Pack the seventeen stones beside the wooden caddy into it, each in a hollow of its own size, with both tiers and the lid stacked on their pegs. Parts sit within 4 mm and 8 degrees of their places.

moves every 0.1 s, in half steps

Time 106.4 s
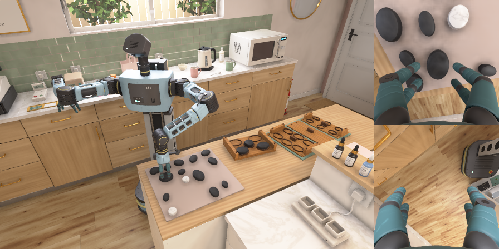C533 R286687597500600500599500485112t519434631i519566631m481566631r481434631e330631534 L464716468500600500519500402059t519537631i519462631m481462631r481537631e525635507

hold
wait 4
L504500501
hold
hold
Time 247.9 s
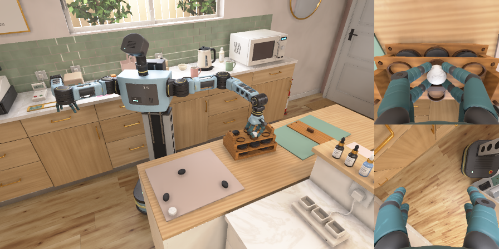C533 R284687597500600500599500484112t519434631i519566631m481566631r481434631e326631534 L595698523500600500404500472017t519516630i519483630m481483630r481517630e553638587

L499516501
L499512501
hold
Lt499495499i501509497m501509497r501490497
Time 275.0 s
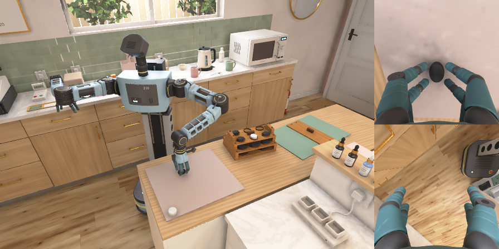C533 R284687597500600500599500484112t519434631i519566631m481566631r481434631e326631534 L486725478500600500544500410031t519524631i519477631m481477631r481523631e543647525

L501516501
Lt500494500i500506500m500506500r500494500
Lt500488500i500512500m500512500r500488500
L501498501t500493500i500506500m500506500r500494500
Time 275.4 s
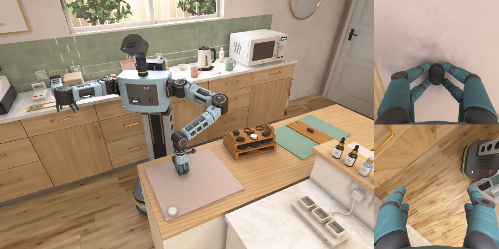C533 R284687597500600500599500484112t519434631i519566631m481566631r481434631e326631534 L486726478500600500544500410019t519517631i519482632m481483632r481518631e542648524

Lt500497499i500507498m500507498r500493498
Lt500492496i500515494m500515494r500486494
Lt500487493i500522489m500522489r500478489
L500496503t500487494r500479490
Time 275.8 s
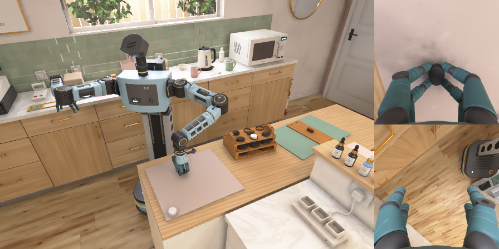C533 R284687597500600500599500484112t519434631i519566631m481566631r481434631e326631534 L487726477500600500544500410016t519516630i519484631m481484631r481516631e542648524

L500484503
L503468503i500520491m500520491
L510444507
L524426513500502500500
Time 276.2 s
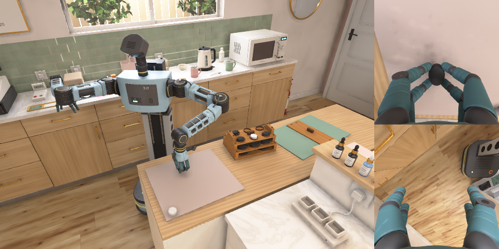C533 R283687597500600500599500484112t519434631i519566631m481566631r481434631e326631534 L487720478500600499544499410016t519516630i519484630m481484631r481516631e544646526

L554426531
L587434546500504500500
L612442560501504501500
L626442568501506501500
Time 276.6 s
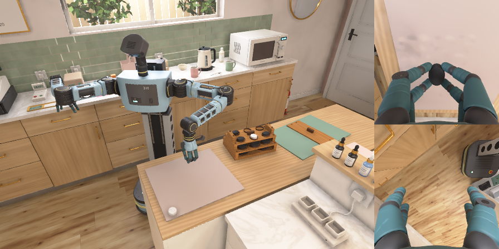C533 R284687597500600500599500484112t519434631i519566631m481566631r481434631e326631534 L501709486500600499542499409016t519516630i519484630m481484631r481516631e551642539

L633444573501506499500
L633444573501506499500
L633444573501506499500e514492640
L633444573501506499500e500498634
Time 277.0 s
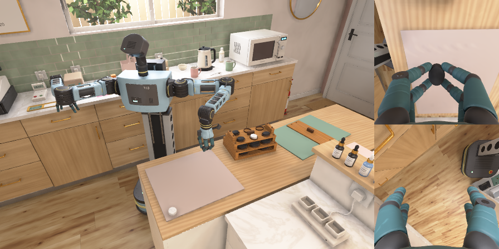C533 R284687597500600500599500484112t519434631i519566631m481566631r481434631e326631534 L524699498500600499539499408016t519516630i519484630m481484631r481516631e557639565

L635444574501506499500e490504625
L636446575
L636450575503506500500
L639458575
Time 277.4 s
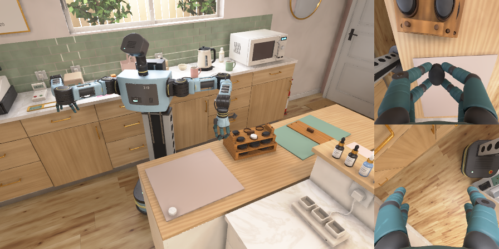C533 R284687598500600500599500484112t519434631i519566631m481566631r481434631e326631534 L547690511499600499536499407016t519516630i519484630m481484631r481516631e554639585

L641472577503506497500t499489496e475500571
L643486577503506497500e476502561
L645494578501506499500e481504545
L645498578501506499500e485500533
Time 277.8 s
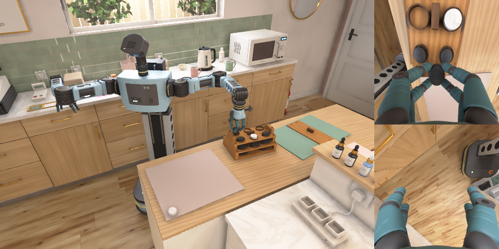C533 R284687598500600500599500484112t519434631i519566631m481566631r481434631e326631534 L571687524499600499533500406016t519516630i519484630m481484631r481516631e550639596

L645500578500506497500e490498518
L643502580500506497500e497494506
L641500577500506497500e504496493
L635502574e510496482
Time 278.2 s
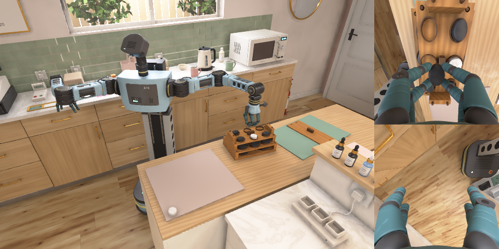C533 R284687598500600500599500484112t519434631i519566631m481566631r481434631e326631534 L594687537498600499530500404016t519516630i519484630m481484631r481516631e549639598

L616510564501504496500e513496476
L594520553501504496500e511502477
L561534535
L534542520
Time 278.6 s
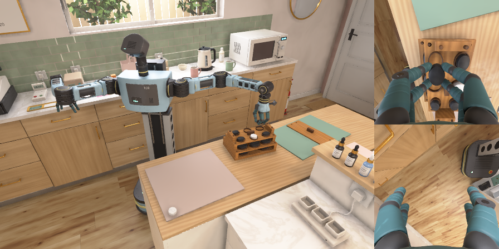C533 R284687598500600500599500484112t519434631i519566631m481566631r481434631e326631534 L609691545499600499528500404016t519516630i519484630m481485630r481515630e551639594

L514538508
L504524504m500518492r500482492
Lm500514494r500486494
L499502501
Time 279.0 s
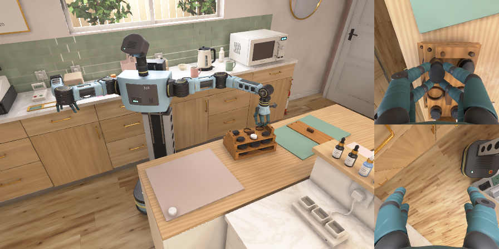C533 R284687598500600500599500484112t519434631i519566631m481566631r481434631e326631534 L610696546500600500528500404019t519518630i519482631m481488629r481512629e551640594

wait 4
Li500523490r500487494
hold
hold
L494506500
L492514500
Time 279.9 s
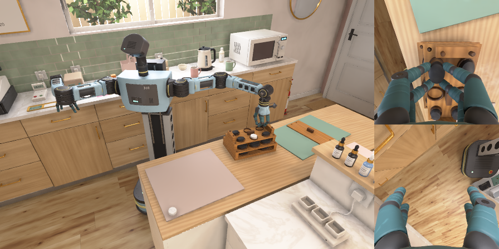C533 R284687598500600500599500484112t519434631i519566631m481566631r481434631e326631534 L610696546500600500528500404019t519518630i519483631m481488629r481512629e551641594

L492520500
L494520500
L496518501
L499512501
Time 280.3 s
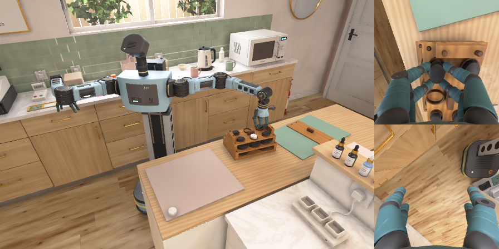C533 R284687598500600500599500484112t519434631i519566631m481566631r481434631e326631534 L609700545500600500528500404019t519518630i519483631m481488629r481512629e550641594

L499506501
Lt499490496i500518493m500510496r500490496
Lt500496499i500506498m500503499r500497499
Lt500501500i500499500m500499500r500501500
Lt500503500i500496500m500497500r500503500
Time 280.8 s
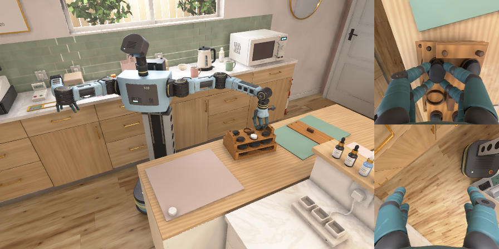C533 R284687598500600500599500484112t519434631i519566631m481566631r481434631e326631534 L609700545500600500527500404021t519519631i519482631m481487630r481514630e550641595

Lt500503500i500496500m500496500r500503500
hold
Lt500500499
Lt500499500m500496501r500503500
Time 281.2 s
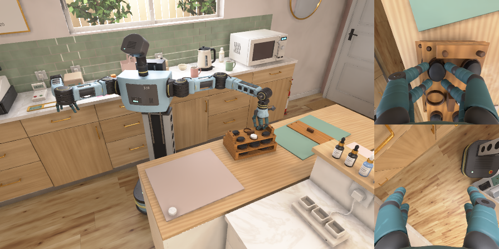C533 R284687598500600500599500484112t519434631i519566631m481566631r481434631e326631534 L609700546500600500528500404027t519522630i519478631m481484630r481517630e550642595

Lt499500500i500499500m500495501r500504501
Lm500495501r500504501
Lm500496501r500504501
Lt500501501
hold
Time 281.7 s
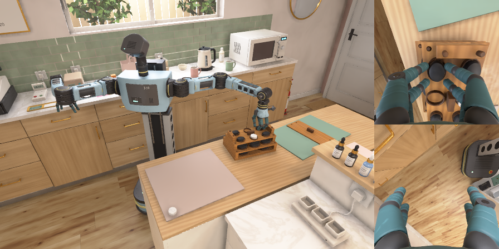C533 R284687598500600500599500484112t519434631i519566631m481566631r481434631e326631534 L609700546500600500528500404029t518523631i519478631m481478631r481522631e550642595

hold
L500484500
L500468500
L496444496e501488499
L487428490t500502499i500498500m500497500r500502500e503488500
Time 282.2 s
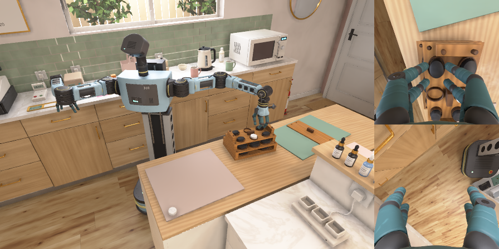C533 R284687598500600500599500484112t519434631i519566631m481566631r481434631e326631534 L609696545500600500528500404029t518523631i519477631m481478631r481522631e550640595

L467438468500498500500
L446458444501496501500t500502500m500498500
L422480414501496501500r500501500
L406492396501494501500e510502476
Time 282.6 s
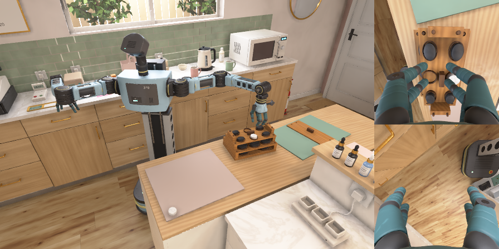C533 R284687598500600500599500484112t519434631i519566631m481566631r481434631e326631534 L601687537500600500529500404033t518525631i519476631m481476631r481524631e551638594

L394498385500494500500
L389500382499492501500
L387502381499494501500
L387506381499494501500e521504428
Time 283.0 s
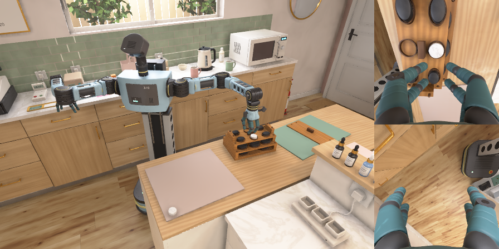C533 R284687597500600500599500484112t519434631i519566631m481566631r481434631e326631534 L584687517501600500533500406033t518525631i519476631m481476631r481524631e553638587

L389518382499494501500
L390530383499492501500
L392540385
L393544386499494501500
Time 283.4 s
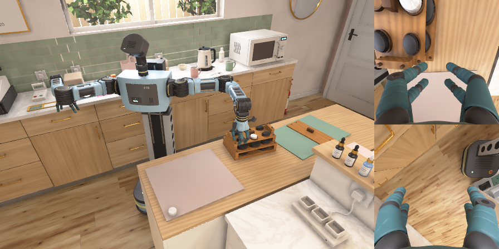C533 R284687597500600500599500484112t519434631i519566631m481566631r481434631e326631534 L566692496501600501537500407033t518525631i519476631m481476631r481524631e556638572

L393544386499494501500
L392544385499492501500
L392544385
L393544386499494501500
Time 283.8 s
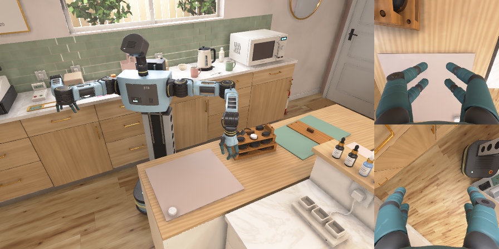C533 R284687597500600500599500484112t519434631i519566631m481566631r481434631e326631534 L548699476500600501540501408033t518525631i519476631m481476631r481524631e555639551

L393544386497494500500
L393544386497492500500
L393544386497492500500e428516376
L393544386
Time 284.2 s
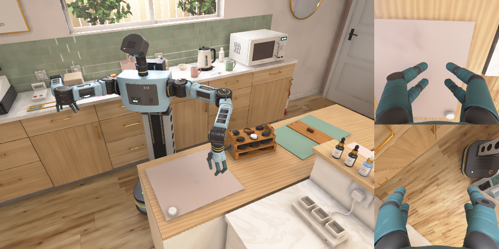C533 R284687597500600500599500484112t519434631i519566631m481566631r481434631e326631534 L530707456500600502544502410033t518525631i519476631m481476631r481524631e546643530

L399540392496494499500
L406536399496494499500
L423530419
L442524440497496500500
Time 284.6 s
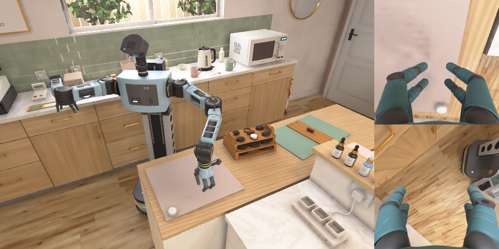C533 R284687597500600500599500484112t519434631i519566631m481566631r481434631e326631534 L514714438500600502547501412033t518525631i519476631m481476631r481524631e530646512

L464514462
L483508480
L494502492
L499500499497500500500
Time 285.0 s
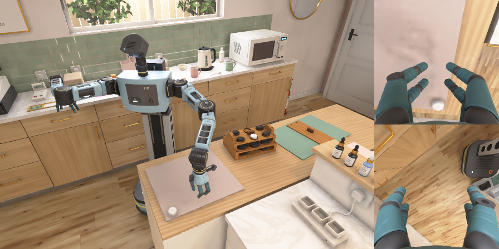C533 R283687597500600500599500484112t519434631i519566631m481566631r481434631e326631535 L509716433500600501548501412033t518525631i519476631m481476631r481524631e523648507

hold
hold
hold
B502497500
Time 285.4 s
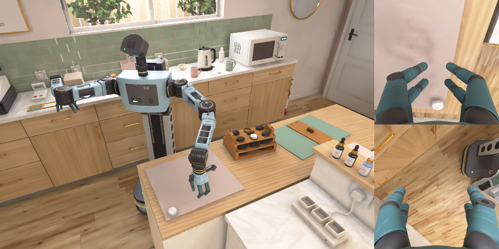C533 R284687597500600500599500484112t519434631i519566631m481566631r481434631e326631535 L509716433500600500548500412033t518525631i519476631m481476631r481524631e523648507

B509489501
B519477501
B528466502
B534459502
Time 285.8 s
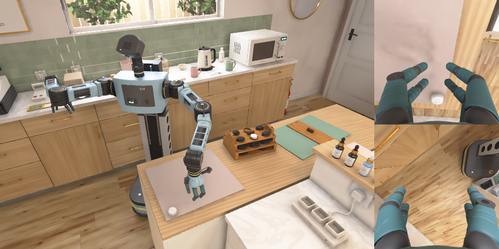C533 R275686592500600500599500484112t519434631i519566631m481566631r481434631e316631528 L501716428499600500548500412033t518525631i519476631m481476631r481524631e513648502

B536456502
B535457502
B531463502
B524472502
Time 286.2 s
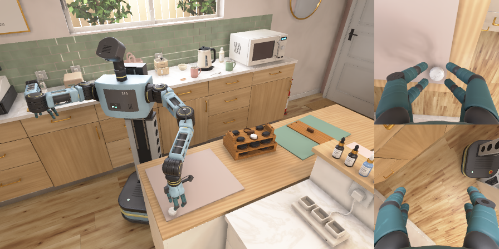C533 R253687578501600500599499485112t519434631i519566631m481566631r481434631e296631516 L480716416500600500549500413033t518525631i519476631m481476631r481524631e494648491

B514483501
hold
hold
hold
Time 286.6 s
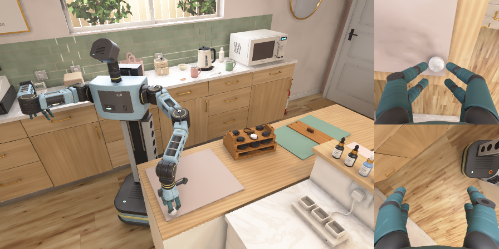C533 R249687576500600500599500485112t519434631i519566631m481566631r481434631e292631513 L477716414500600500549500413033t518525631i519476631m481476631r481524631e490647488

hold
hold
hold
hold
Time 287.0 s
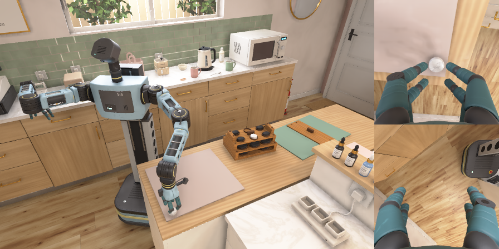C533 R249687575500600500599500485112t519434631i519566631m481566631r481434631e292631513 L476716413500600500549500413033t518525631i519476631m481476631r481524631e490648488

hold
hold
hold
hold
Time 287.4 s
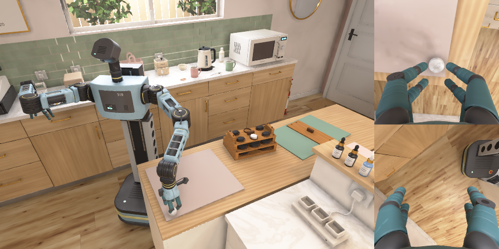C533 R249687576500600500599500485112t519434631i519566631m481566631r481434631e292631513 L477716414500600500549500413033t518525631i519476631m481476631r481524631e490648488

hold
hold
hold
hold
L503512503
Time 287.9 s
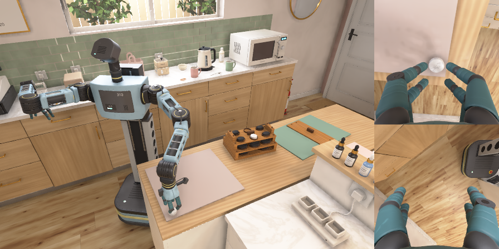C533 R249687576500600500599500485112t519434631i519566631m481566631r481434631e292631513 L477716413500600500549500413033t518525631i519476631m481476631r481524631e490648488

L503526503
L503542506
L503550506
L501544504
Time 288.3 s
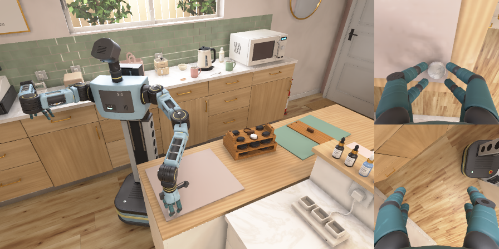C533 R249687576500600500599500485112t519434631i519566631m481566631r481434631e292631513 L477723414500600500549500413033t518525631i519476631m481476631r481524631e489650488

L501532501
L501516501
Lt500494500i500506500m500506500r500495500
Lt500488500i500512500m500512500r500489500
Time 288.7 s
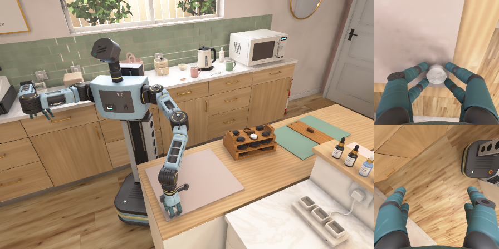C533 R249687576500600500599500485112t519434631i519566631m481566631r481434631e292631513 L477726414500600500549500413027t518522631i519478631m481478631r481522631e488652488

L500496503t500498500i500503500m500503500r500498500
Lt500495498i500508497m500509497r500491497
Lt500490495i500516493m500517492r500483493
L501498501t500486494i500520491m500521490r500478491
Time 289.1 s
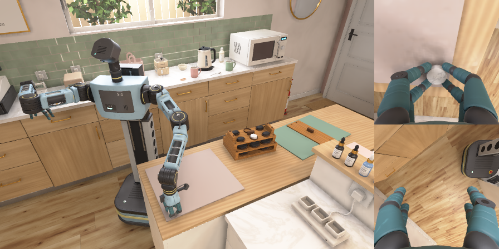C533 R249687576500600500599500485112t519434631i519566631m481566631r481434631e292631513 L477726414500600500549500413017t519517630i519484630m481483630r481517630e488652488

L501496501t500488495
L501484501m500518492
L501466504t499490497
L509444511500498500500t499491497
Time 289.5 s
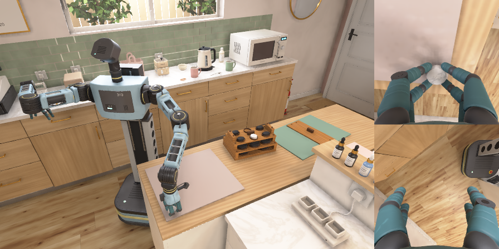C533 R249687576500600500599500485112t519434631i519566631m481566631r481434631e292631513 L477723414500600500549500413015t519515629i519484630m481484629r481517630e488651488

L520430525500494500500m500517493
L546434551500484500500
L571446579500476500500
L591456601501470501500
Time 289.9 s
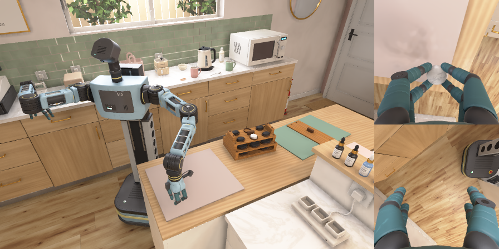C533 R249687576500600500599500485112t519434631i519566631m481566631r481434631e292631513 L485712423501600499557499418015t519515629i519484630m481485629r481517630e500646495

L604460614501466501500
L608462621501464501500
L610462622501464501500
L610464622501464501500
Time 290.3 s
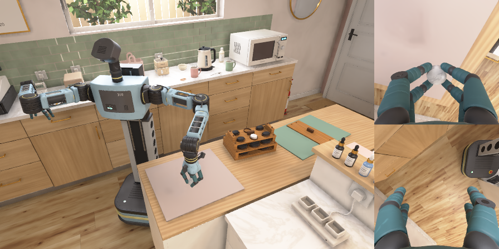C533 R249687576500600500599500485112t519434631i519566631m481566631r481434631e292631513 L503706443500600499573499431014t519514629i519484630m481486629r481517630e515642516

L608464621503462500500
L608462621503462500500i500519492m500514494r500480491
L610462622503462500500
L610462622501464501500e515492619
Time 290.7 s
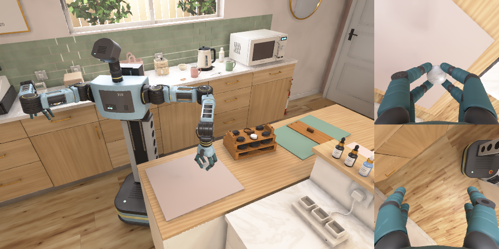C533 R249687576500600500599500485112t519434631i519566631m481566631r481434631e292631513 L521700463500600499586499449014t519514629i519484630m481487629r481517630e522639538

L610462622501464501500e505498612
L610464622501464501500
L610464622503462500500
L610464622503462500500
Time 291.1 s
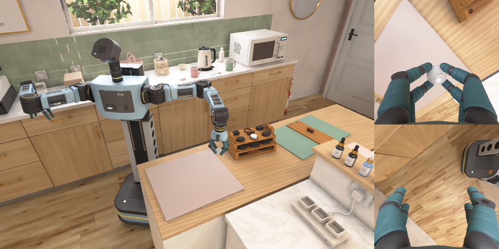C533 R249687576500600500599500485112t519434631i519566631m481566631r481434631e292631513 L539694484500600499595500469013t519513629i519484630m481488629r481517630e522638557

L610462622503462500500t500494498i500518492m500512495e484496576
L611466624503464500500e482498567
L611470624501464499500m500511496e482500558
L611480624501462499500i500519491e486500543
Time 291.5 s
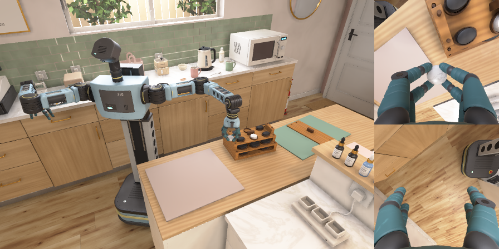C533 R249687576500600500599500485112t519434631i519566631m481566631r481434631e292631513 L558688505500600499599500490011t519512628i519484630m481488629r481517630e519638569

L611490624501462499500t499494497i500518492m500514493
L613502625501462499500m500514493
L611510624501462499500r500481492
L606518618501464499500
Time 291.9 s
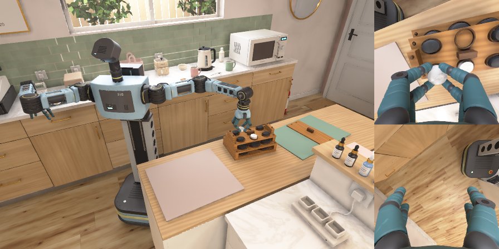C533 R249687576500600500599500485112t519434631i519566631m481566631r481434631e292631513 L576689525499600499599501512010t519511628i519485629m481489628r481518630e517637573

L596526608501468499500e506506483
L576532586503474497500e507510479
L554534562503482497500e507516479
L531526537503488497500
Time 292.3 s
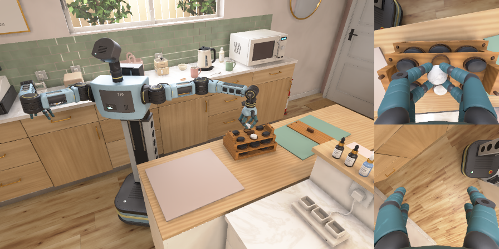C533 R249687576500600500599500485112t519434631i519566631m481566631r481434631e292631513 L588694539499600499597501526011t519512628i519485629m481488629r481518630e518639570

L516516518
L506506508
hold
L500500503
